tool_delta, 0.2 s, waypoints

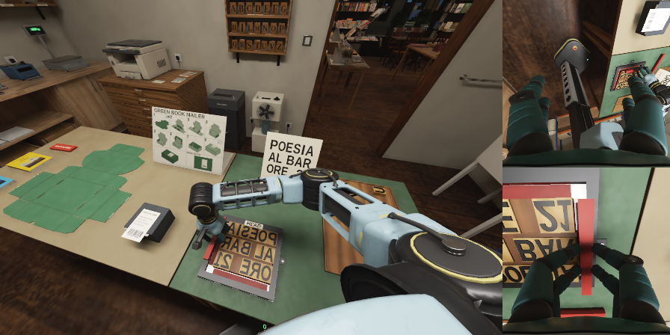R -126 586 256, 0 100 0, -96 0 26, 13, tips 19 -14 131, 19 15 131, -19 15 131, -19 -14 131. L -472 305 -89, 36 92 16, 28 -27 92, 112, tips 19 66 131, 19 -66 131, -19 -66 131, -19 66 131. Base. Camera 654, 0 70 72, 100 0 0

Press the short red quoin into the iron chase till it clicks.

R499500500500500500487t500510496i500485494m500485494r500515494 L500500500500500500500 B500500500
